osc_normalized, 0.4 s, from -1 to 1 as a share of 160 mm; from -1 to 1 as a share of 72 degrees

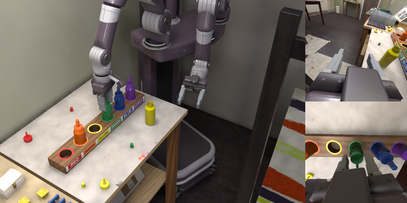R 158 -532 113, -1 2 -100, -51 86 2, 47. L 347 -252 96, 52 -82 -26, -84 -54 0, 68. Base. Camera 1146 -1083 997, -61 49 -62, 63 78 0

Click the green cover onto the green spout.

[0.008, 0.000, 0.214, 0.000, 0.000, 0.000, 0.35, 0.000, 0.000, 0.000, 0.000, 0.000, 0.000, -0.44, 0.000, 0.000, 0.000]
